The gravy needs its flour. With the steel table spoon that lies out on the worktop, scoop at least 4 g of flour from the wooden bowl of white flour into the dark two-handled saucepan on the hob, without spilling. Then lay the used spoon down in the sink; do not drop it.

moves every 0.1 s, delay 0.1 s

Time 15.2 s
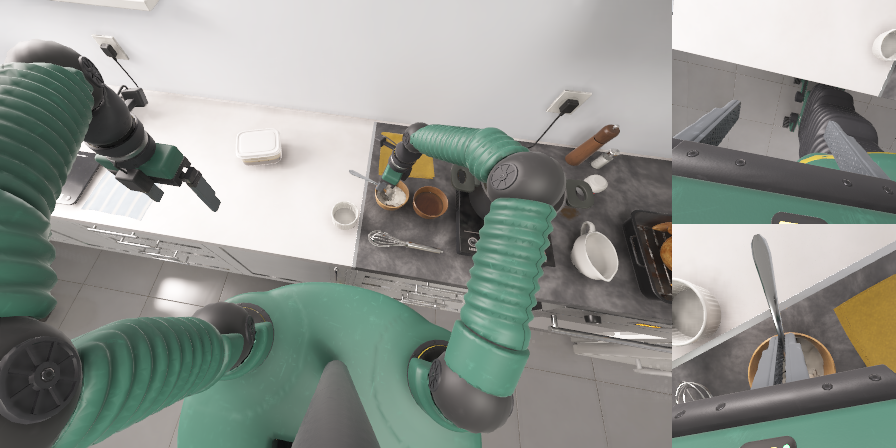C567 R538695367487599506542500591007e565583300 L426619312500600500598500482110e454539239

R497491500493500483500
R497488500494500485500
R497486500494500487500
R498488499495500490500
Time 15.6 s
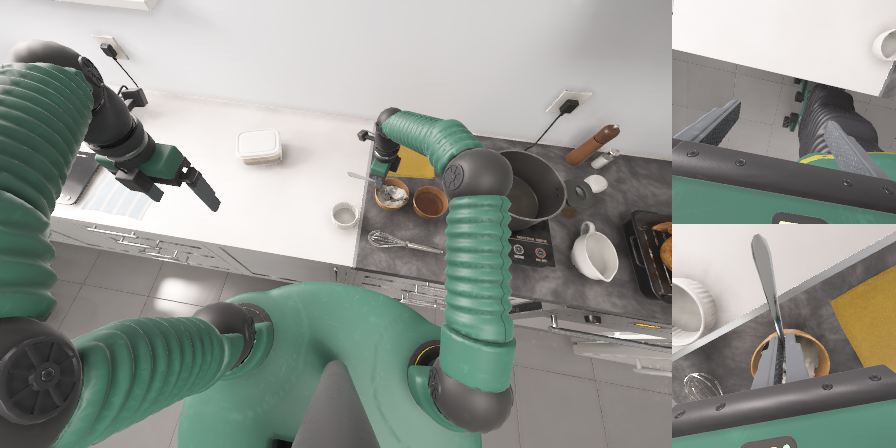C567 R537691367508600496542500591007e551587303 L426619312500600500598500482110e454539239

R499491499497500492500
hold
hold
hold
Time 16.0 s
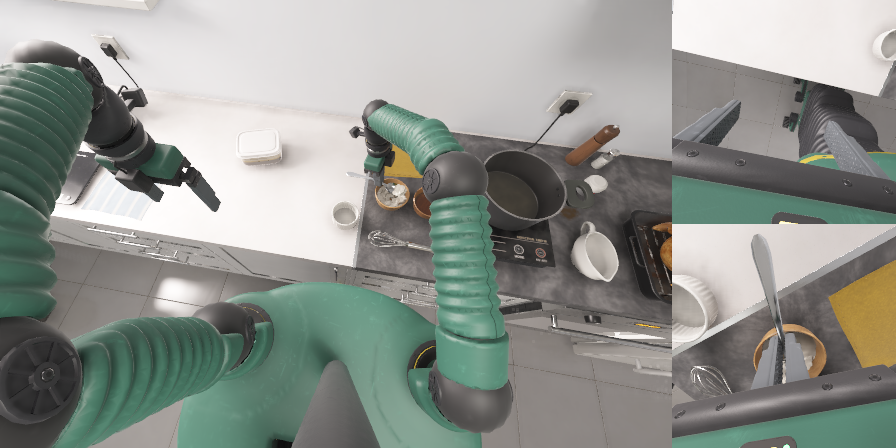C567 R537689368516599493542500591007e547589304 L426619312500600500598500482110e454539239

hold
hold
hold
R501498498
